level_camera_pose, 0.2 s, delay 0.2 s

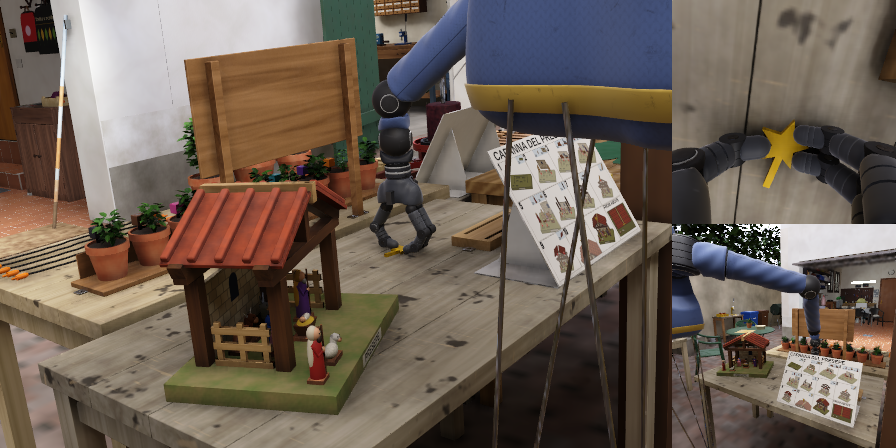R 111 550 1723, 0 100 -1, 82 0 -57, 22, tips 0 -26 159, 15 19 160, -15 19 161. Base. Camera 554, -2 26 96, 100 9 0
R528638681500600499582500443022t500500500i500500500m500500500 B500500500

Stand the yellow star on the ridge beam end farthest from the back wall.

R528636681500600499582500443006t500507497i500496497m500495497
